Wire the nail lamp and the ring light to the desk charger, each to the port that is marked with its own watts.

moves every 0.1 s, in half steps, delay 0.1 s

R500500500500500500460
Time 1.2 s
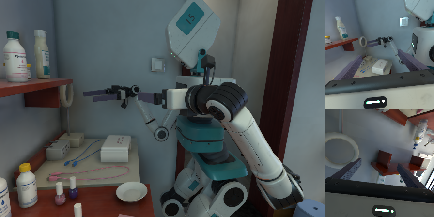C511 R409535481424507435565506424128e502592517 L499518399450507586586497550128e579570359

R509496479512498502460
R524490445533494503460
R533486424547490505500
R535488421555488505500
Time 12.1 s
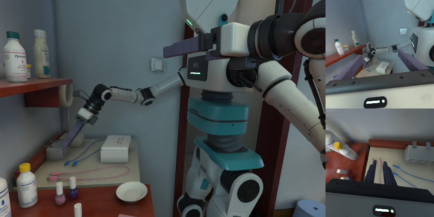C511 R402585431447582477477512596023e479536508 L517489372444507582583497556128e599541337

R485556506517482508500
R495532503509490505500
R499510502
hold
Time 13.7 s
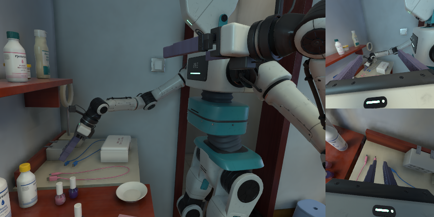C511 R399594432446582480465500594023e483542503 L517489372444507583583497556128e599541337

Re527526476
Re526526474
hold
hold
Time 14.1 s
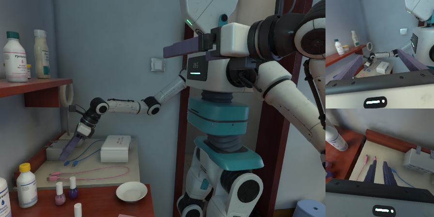C511 R399594432446582480465500594023e488547498 L517489372444507583583497556128e599541337

hold
hold
R491520485
R484540469
R485546468
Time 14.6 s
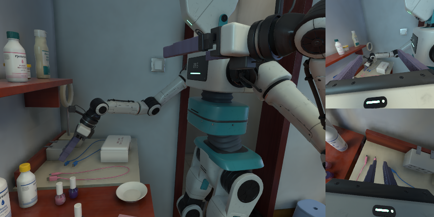C511 R398597430446582480466500594023e488545494 L517489372444507583583497556128e599541337

R487542474500498500500
R494536485
R498526493
R498516499499500502500
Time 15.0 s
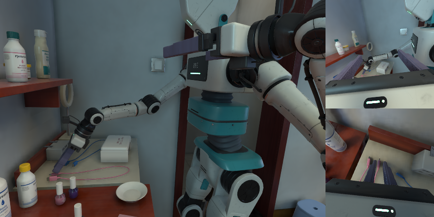C511 R395606425447582480465500594023e487542488 L517489372444507582583497556128e599541337

hold
hold
R500498500500500500477
hold
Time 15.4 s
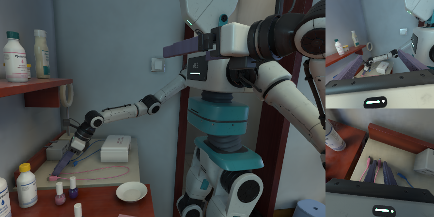C511 R395607425446582480465500594023e488542488 L517489372444507583583497556128e599541337

R500500500
hold
hold
hold
hold
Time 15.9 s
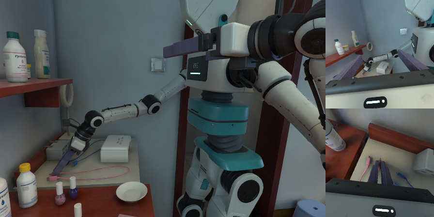C511 R395607425446582480465500594010e488542488 L517489372444507583583497556128e599541337

hold
R500500500500500500510
R500500500500500500507
hold
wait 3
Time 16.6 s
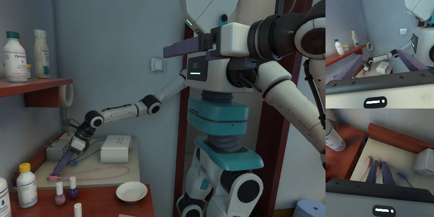C511 R395607425446582480465500594017e488542488 L517489372444507583583497556128e599541337

R498502499
R495504496
R494506498500500500483
hold
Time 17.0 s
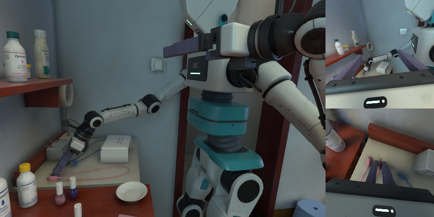C511 R394608425446582480465500594010e487541487 L517489372444507583583497556128e599541337

hold
R500502500
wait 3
Re508504486
Re515506481
Re512508484
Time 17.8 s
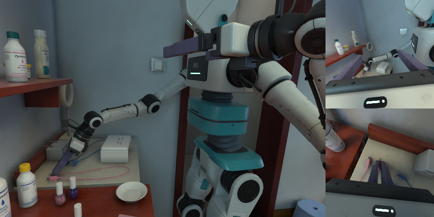C511 R394608425446582480465500594010e489542485 L517489372444507583583497556128e599541337

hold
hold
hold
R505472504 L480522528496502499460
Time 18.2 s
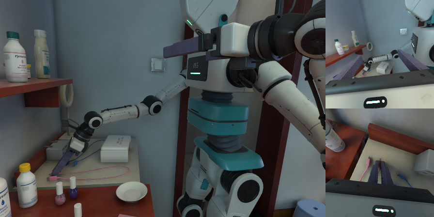C511 R394608425446582480465500594010e490543484 L517489372444507583583497556128e599541337

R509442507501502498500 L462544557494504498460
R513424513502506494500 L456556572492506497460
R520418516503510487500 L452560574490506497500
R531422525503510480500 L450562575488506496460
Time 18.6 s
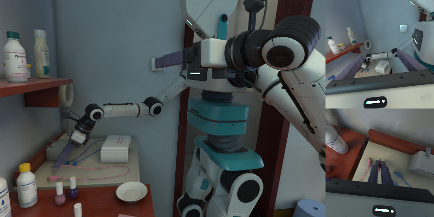C511 R397596427448584482468500595011e490544487 L509498384447512584585498553101e598541337

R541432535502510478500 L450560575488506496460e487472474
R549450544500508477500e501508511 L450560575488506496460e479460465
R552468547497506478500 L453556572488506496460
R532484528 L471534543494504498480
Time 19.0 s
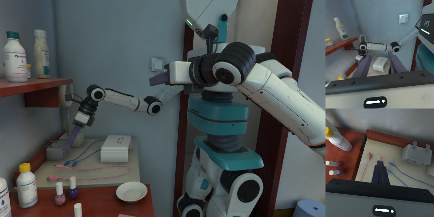C511 R407583435461591485474505596000e490545490 L498511401452521586587500549039e593534329

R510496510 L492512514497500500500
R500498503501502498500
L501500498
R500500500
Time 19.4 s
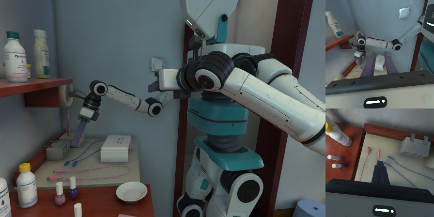C511 R409582437464592485476506597000e490546490 L496514404453523585588501548030e592533329

R498502499500500500523
R485516490499500507500
R468534482500500516500
R460548476501500521500
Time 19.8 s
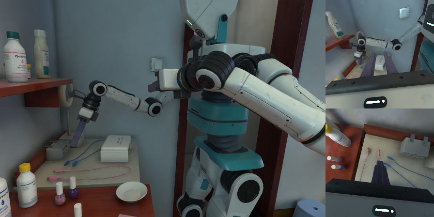C511 R407584436461591485476505597000e490546490 L496514404453523585588500548030e592533329

R459548475501500524500
R469546481500500523500
R480540487499500517500
R488526493500500510500
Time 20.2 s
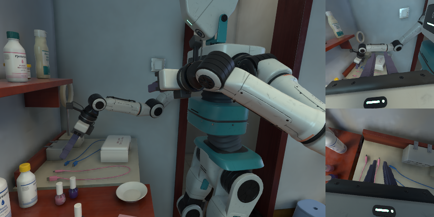C511 R399595432447584486475501597023e493548488 L496514404453523585588500548030e592533329

hold
hold
hold
hold
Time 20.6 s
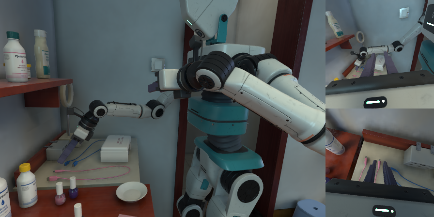C511 R398597431445582486475500597023e493548488 L496514404453523585588500548030e592533329

hold
R500502500
R499502502
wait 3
R492518497
